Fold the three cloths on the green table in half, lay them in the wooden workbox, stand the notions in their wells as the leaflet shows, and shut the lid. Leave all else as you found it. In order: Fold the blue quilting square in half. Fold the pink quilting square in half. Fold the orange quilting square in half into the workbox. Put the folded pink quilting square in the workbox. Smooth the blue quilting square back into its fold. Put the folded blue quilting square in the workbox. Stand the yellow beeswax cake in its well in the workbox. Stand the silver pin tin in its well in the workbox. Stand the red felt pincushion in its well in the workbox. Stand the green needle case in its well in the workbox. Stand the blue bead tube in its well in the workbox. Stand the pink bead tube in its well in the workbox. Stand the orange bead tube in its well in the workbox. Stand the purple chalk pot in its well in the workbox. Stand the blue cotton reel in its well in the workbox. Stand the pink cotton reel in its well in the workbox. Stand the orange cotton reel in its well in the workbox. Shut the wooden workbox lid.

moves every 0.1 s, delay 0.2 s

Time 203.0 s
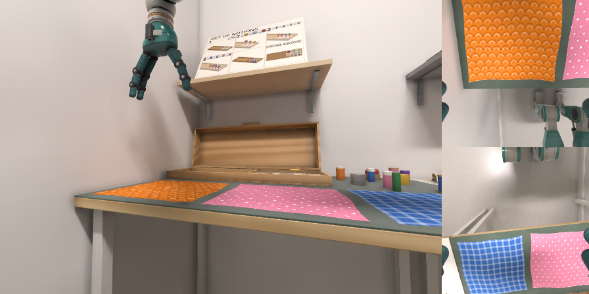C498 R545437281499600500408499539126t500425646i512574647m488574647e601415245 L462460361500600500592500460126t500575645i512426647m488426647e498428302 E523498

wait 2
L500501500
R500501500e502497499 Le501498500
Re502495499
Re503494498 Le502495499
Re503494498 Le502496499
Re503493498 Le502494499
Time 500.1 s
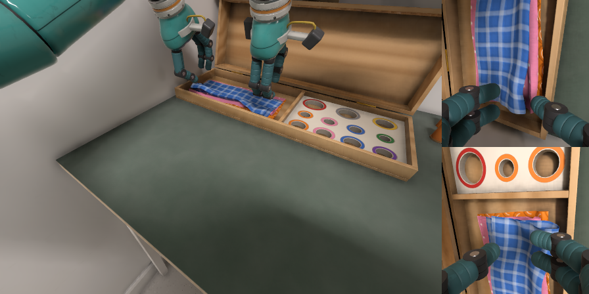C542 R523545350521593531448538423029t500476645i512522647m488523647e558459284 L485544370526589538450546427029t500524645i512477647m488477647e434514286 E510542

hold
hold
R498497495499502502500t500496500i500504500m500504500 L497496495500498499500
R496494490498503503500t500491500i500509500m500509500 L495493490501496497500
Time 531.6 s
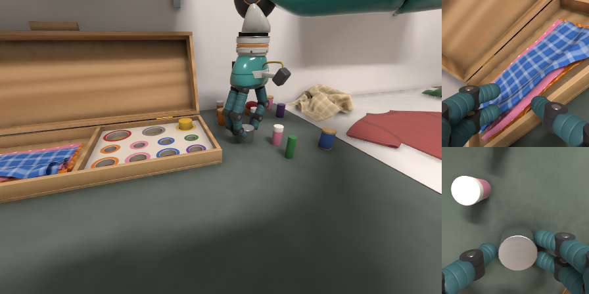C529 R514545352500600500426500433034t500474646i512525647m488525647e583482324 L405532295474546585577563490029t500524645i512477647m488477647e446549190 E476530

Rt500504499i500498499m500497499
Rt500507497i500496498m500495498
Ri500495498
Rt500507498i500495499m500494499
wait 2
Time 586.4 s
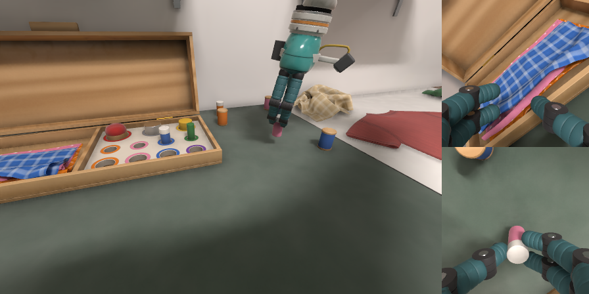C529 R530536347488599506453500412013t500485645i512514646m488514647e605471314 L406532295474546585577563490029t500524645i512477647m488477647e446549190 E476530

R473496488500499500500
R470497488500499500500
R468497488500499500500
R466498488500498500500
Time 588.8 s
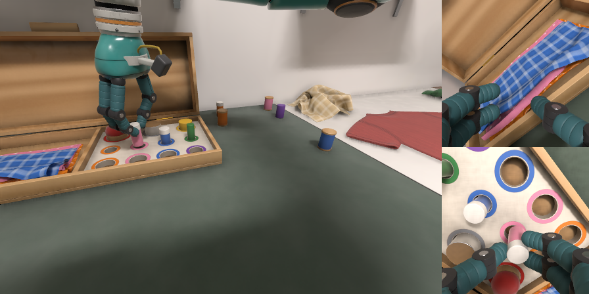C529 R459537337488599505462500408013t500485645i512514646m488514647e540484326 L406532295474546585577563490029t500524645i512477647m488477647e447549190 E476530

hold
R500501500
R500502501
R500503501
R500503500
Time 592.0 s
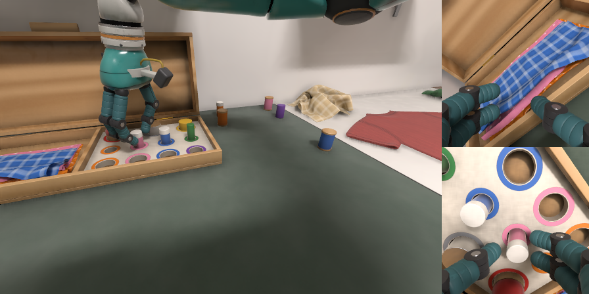C529 R459540338487599506462500408028t500477646i512522647m488522647e540486326 L406532295474546585577563490029t500524645i512477647m488477647e447549190 E476530

R503489498500501500500
R507491496
R513494493500502500500
R519496491500504500500
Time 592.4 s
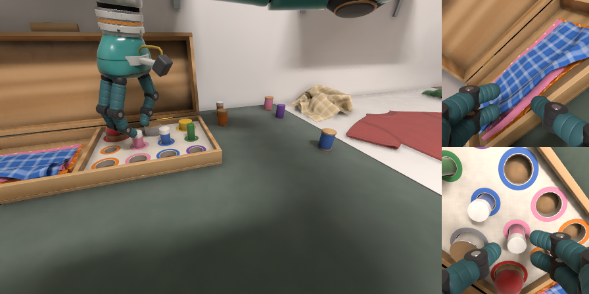C529 R460536337487599506461500408028t500477646i512522647m488522647e541484326 L406532295474546585577563490029t500524645i512477647m488477647e447549190 E476530

R524498491500505500500
R528499493499506500500e527498504
R531499498499506500500
R533498504500506500500
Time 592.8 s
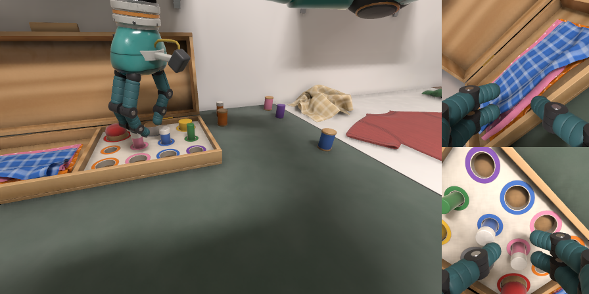C529 R468535334487599507456500410028t500477646i512522647m488522647e548484327 L406532295474546585577563490029t500524645i512477647m488477647e447549190 E476530

R535498507500506500500
R537499508499507500500
R538499509499507500500
R537499512500507500500
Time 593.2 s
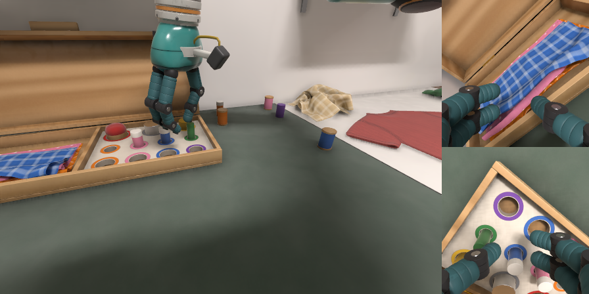C529 R483533335488599508447500415028t500477646i512522647m488522647e562483328 L405531295474546585577563490029t500524645i512477647m488477647e446549190 E476530

R531499520500508499500
R525498528500509499500
R520498533500508500500
R519499536500508500500
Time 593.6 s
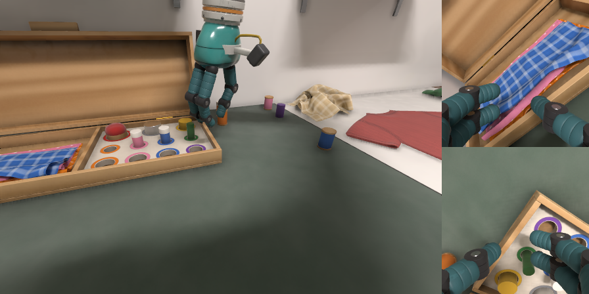C529 R497533343489599509438500422028t500477646i512522647m488522647e576481326 L405532295474546585577563490029t500524645i512477647m488477647e446549190 E476530

R517499537500508500500
R515498537500508500500
R508498537500508500500
R500499536500507500500
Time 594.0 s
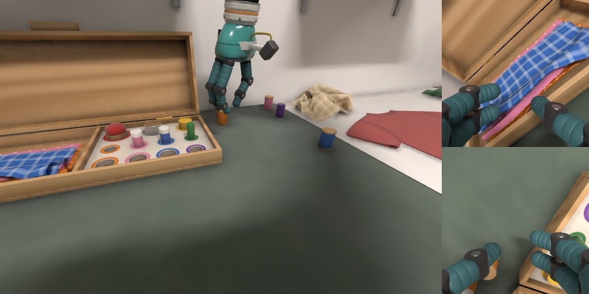C529 R505532358490599510429500429028t500477646i512522647m488522647e581479325 L405532295474546585577563490029t500524645i512477647m488477647e446549190 E476530

R494500535501506499500
R491499533501506499500
R490499532501506500500
R490499530501505500500
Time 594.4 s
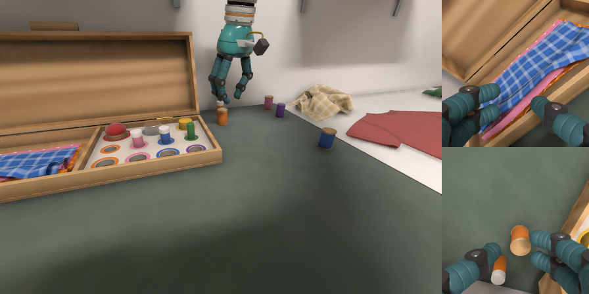C529 R505532373492599510422500437028t500477646i512522647m488522647e574478327 L405532295474546585577563490029t500524645i512477647m488477647e446549190 E476530

R492500528501505500500
R492499525501505500500
R493499521501504500500
R494499517501503500500
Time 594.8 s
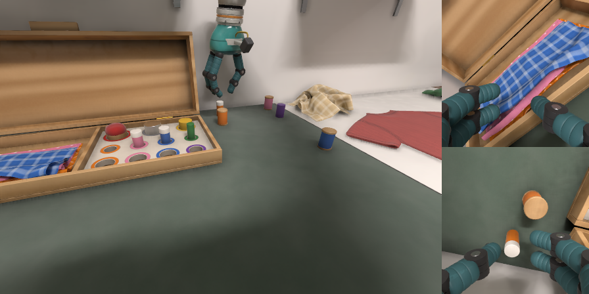C529 R501532386492599511417500444028t500477646i512522647m488522647e562478329 L406532295474546585577563490029t500524645i512477647m488477647e446549190 E476530

R497500510
hold
hold
R501500500500500500500
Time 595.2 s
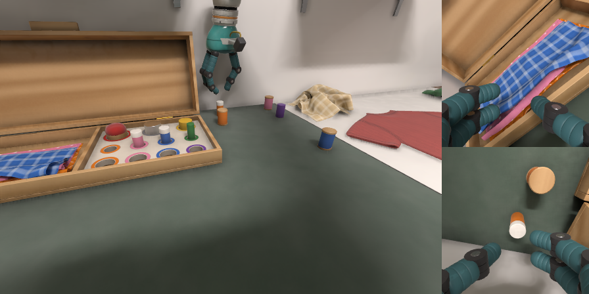C529 R499532392493599512415500447028t500477646i512522647m488522647e554476329 L406532295474546585577563490029t500524645i512477647m488477647e446549190 E476530

hold
hold
R500502500
R500504500
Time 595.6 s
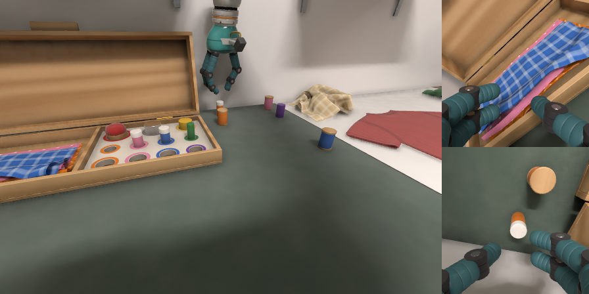C529 R500532392493599512416500447028t500477646i512522647m488522647e554476329 L405532295474546585577563490029t500524645i512477647m488477647e446549190 E476530

R500505500
R500506499
R500508499
R500509499
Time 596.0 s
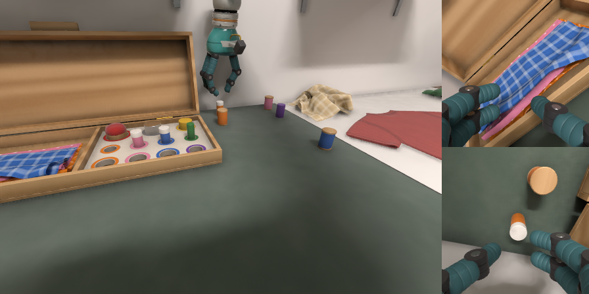C529 R499533392493599512416500447028t500477646i512522647m488522647e554477329 L405532295474546585577563490029t500524645i512477647m488477647e446549190 E476530

R500509499
R500509500
R500509500
R500509500
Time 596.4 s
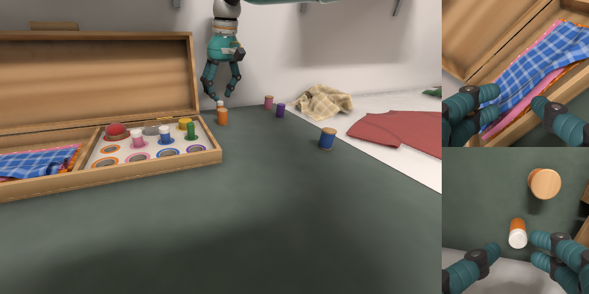C529 R500537391493599512415500447028t500477646i512522647m488522647e554479329 L405532295474546585577563490029t500524645i512477647m488477647e446549190 E476530

R500508500
R500507500
R500506500
R500505500
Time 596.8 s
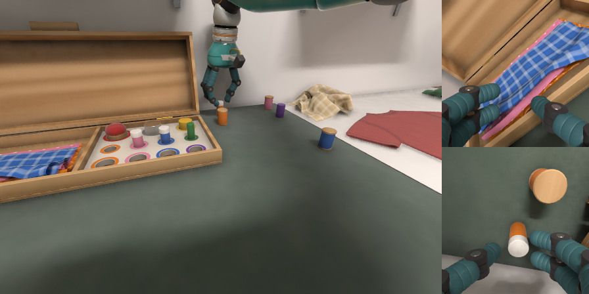C529 R500541392493599512415500447028t500477646i512522647m488522647e553480329 L405532295474546585577563490029t500524645i512477647m488477647e446549190 E476530

hold
hold
hold
Rt500506500i500495500m500494500
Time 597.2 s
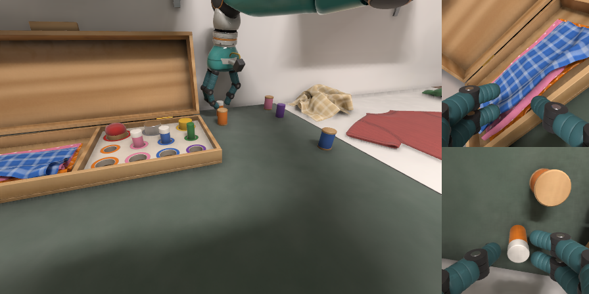C529 R500542391493599512416500447028t500477646i512522647m488522647e553481329 L406532295474546585577563490029t500524645i512477647m488477647e446549190 E476530

hold
Rt500506500i500495500m500494500
Rt500506500i500495500m500494500
Rt500506500i500495500m500494500
Rt500501500i500495500m500499500
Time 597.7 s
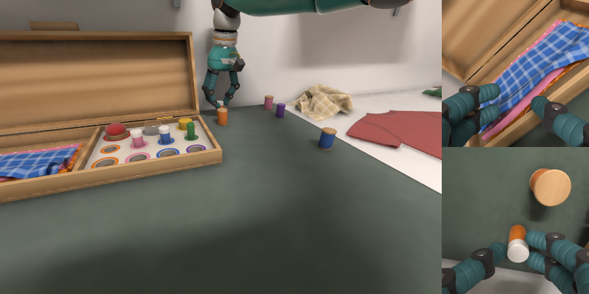C529 R500542391493599512415500447017t500483646i512517647m488517647e553481329 L406532295474546585577563490029t500524645i512477647m488477647e446549190 E476530

Rt500503499i500498500m500497499
Rt500506497i500497498m500494497
Rt500507497m500494498
Rt500506498m500496499
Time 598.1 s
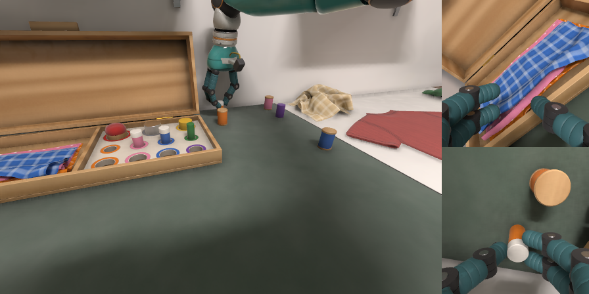C529 R500542392493599512415500447014t500485646i512515647m488515648e553481329 L406532295474546585577563490029t500524645i512477647m488477647e446549190 E476530

Rt500505498
Rm500495498
hold
hold
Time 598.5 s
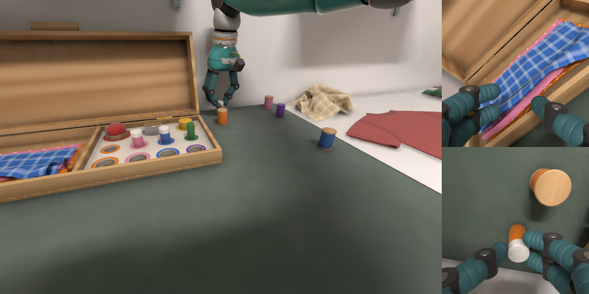C529 R500542392493599512415500447013t500486646i512515646m488515647e553481329 L405532295474546585577563490029t500524645i512477647m488477647e446549190 E476530

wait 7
Rt500506498
Ri500496499
hold
Rm500494498
R500496500
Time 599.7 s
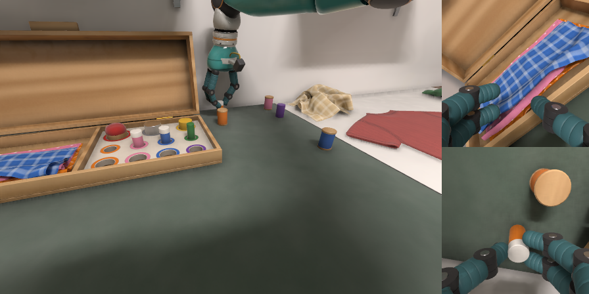C529 R500542391493599512415500447012t500486646i512515646m488515647e553481329 L406532295474546585577563490029t500524645i512477647m488477647e446549190 E476530

R500488500e503491502
R502483498e508489502
R506484495
R511487491500499500500
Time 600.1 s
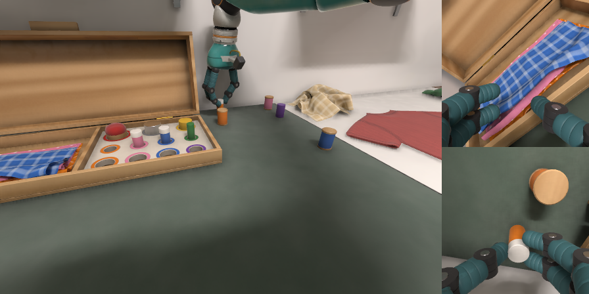C529 R500540391493599512415500447012t500486646i512515646m488515647e554480329 L406532295474546585577563490029t500524645i512477647m488477647e446549190 E476530

R516490487499498500500
R519492483499498500500
R520494480500498500500
R517495476500497500500
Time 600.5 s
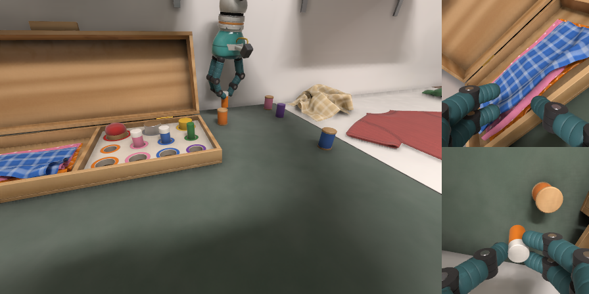C529 R504534388493599512416500445012t500486646i512515646m488515647e562477329 L406532295474546585577563490029t500524645i512477647m488477647e446549190 E476530

R510497471499496500500
R505498466499496500500
R504499463499496500500
R501499462500496500500
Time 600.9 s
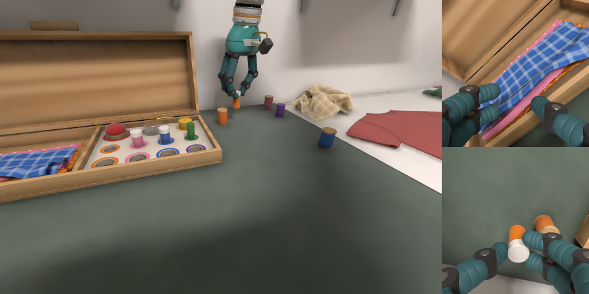C529 R511532378492599512419500442012t500486646i512515646m488515647e575477327 L405531295474546585577563490029t500524645i512477647m488477647e446549190 E476530

R496499463500495500500
R490500463499495500500
R484500463499496500500e499500500
R480501463499496500500e493501502
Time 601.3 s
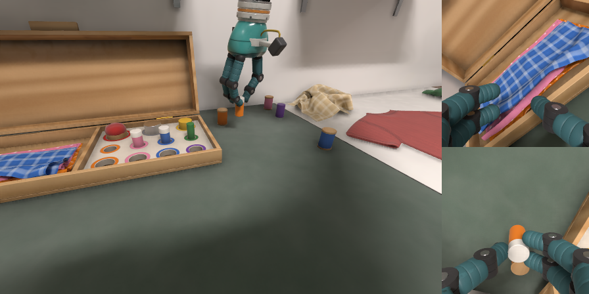C529 R511531361491599512423501437012t500486646i512515646m488515647e584478324 L405531295474546585577563490029t500524645i512477647m488477647e446549190 E476530

R479500463500495500500
R478501464499495500500
R476501467499496500500
R470501473500497500500
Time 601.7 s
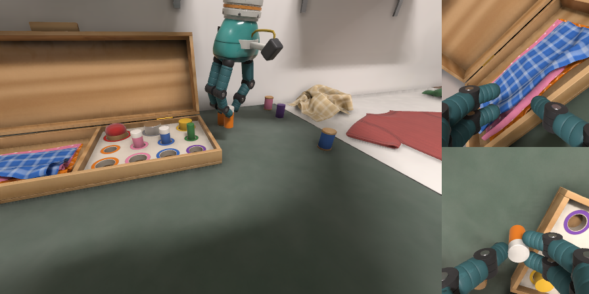C529 R503532345491599511427501432012t500486646i512515646m488515647e582479325 L406532295474546585577563490029t500524645i512477647m488477647e446549190 E476530

R464502481500497500500
R460502486499497500500
R461502488500497500500
R462502489500497500500
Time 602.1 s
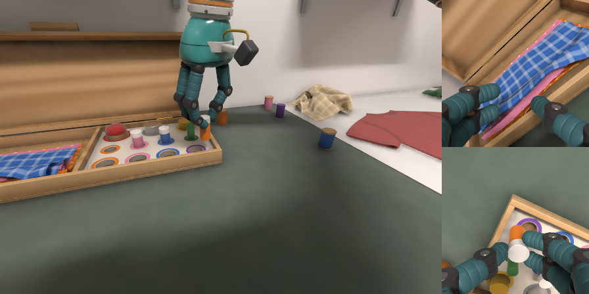C529 R491532334490599510431500428012t500486646i512515646m488515647e570482327 L405532295474546585577563490029t500524645i512477647m488477647e446549190 E476530

R462502489500497501500
R463502489500497501500
R465502491500497500500
R467503494500498500500
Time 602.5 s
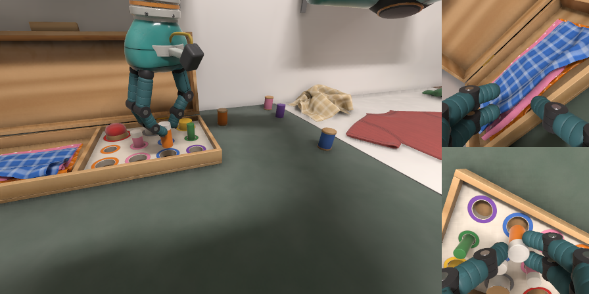C529 R474533329490599509434500425012t500486646i512515646m488515647e554484328 L406532295474546585577563490029t500524645i512477647m488477647e446549190 E476530

R468503498501498501500
R470503501501497501500
R473502504
R477502507500499500500
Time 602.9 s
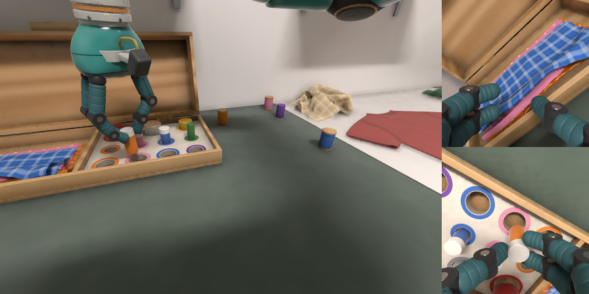C529 R459534326489599508437500423012t500486646i512515646m488515647e540485326 L406532295474546585577563490029t500524645i512477647m488477647e446549190 E476530

R481502511500499500500
R486503514
R489503516
R493502513
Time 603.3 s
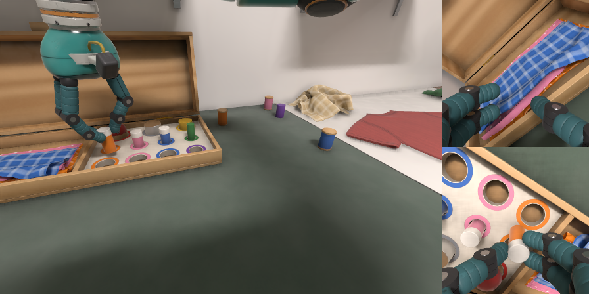C529 R449535329489599508439500421012t500486646i512515646m488515647e530484323 L406532295474546585577563490029t500524645i512477647m488477647e446549190 E476530

R497501506
hold
hold
hold
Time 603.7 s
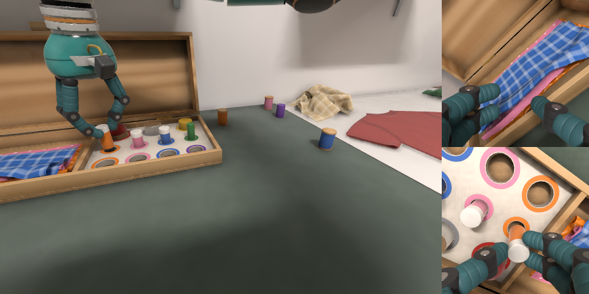C529 R446536334489599508439500421012t500486646i512515646m488515647e526483322 L406532295474546585577563490029t500524645i512477647m488477647e446549190 E476530

hold
R501501500
R502502500
R502503500
R501504500
R500504500
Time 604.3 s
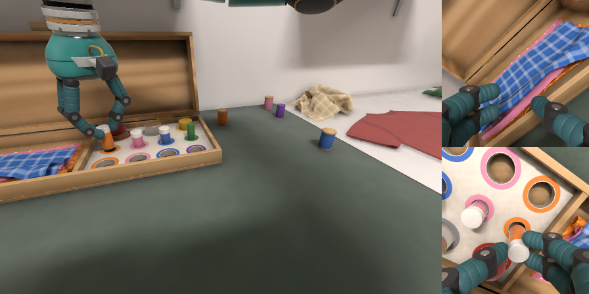C529 R446537334489599508439500421012t500486646i512515646m488515647e527483322 L406532295474546585577563490029t500524645i512477647m488477647e446549190 E476530

R500504500
R500504500
R500505500
R500504500
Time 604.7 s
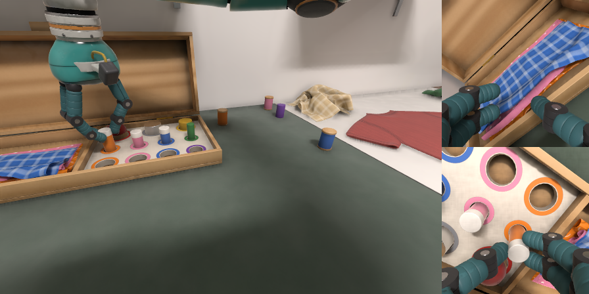C529 R446538334489599508439500421012t500486646i512515646m488515647e527484322 L405532295474546585577563490029t500524645i512477647m488477647e446549190 E476530

R500504500
R500503500
R500502500
R500501500
